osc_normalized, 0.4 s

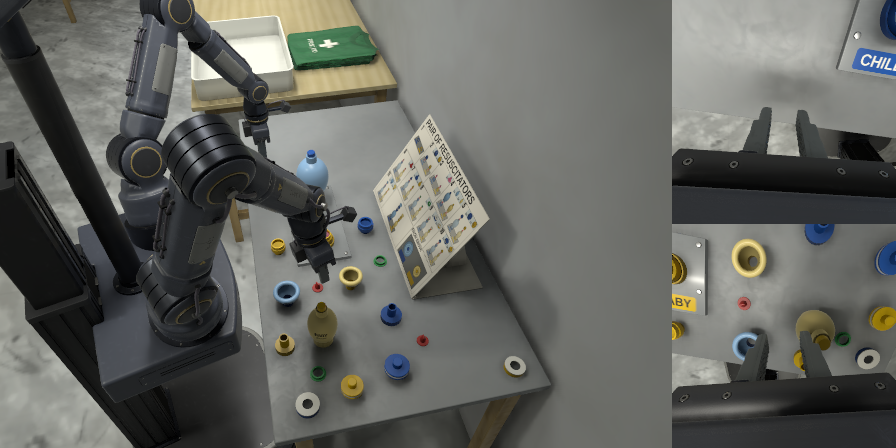R 346 -173 909, 13 1 -99, 1 -100 -1, 34. L 402 379 832, 0 0 -100, -18 -98 0, 27. Base. Camera 94 -796 1749, 30 63 -72, 90 -44 -1

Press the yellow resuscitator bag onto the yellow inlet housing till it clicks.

[-0.104, -0.273, -0.076, 0.002, 0.002, -0.018, 0.38, 0.000, 0.000, 0.000, 0.000, 0.000, 0.000, 0.51, 0.000, 0.000, 0.000]
